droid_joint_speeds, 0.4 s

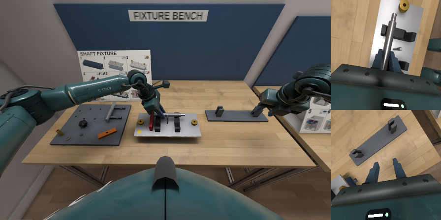R joints 70 83 -68 122 -112 82 63, 431 -398 152, 37 -17 -91, -40 -92 1, 38. L joints 77 29 -85 91 -87 66 -32, 480 12 82, -1 -44 -90, -100 2 1, 19. Torso joints 426. Base. Head 0 46. Camera 110 0 491, 70 0 -72, 0 -100 0

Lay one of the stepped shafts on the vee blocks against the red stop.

[0.00, -0.01, 0.00, -0.01, 0.00, 0.00, 0.00, 0.65, -0.04, 0.00, -0.01, -0.02, -0.02, -0.03, -0.03, 1.00, 0.000, 0.000, 0.000, 0.000, 0.00, 0.00]
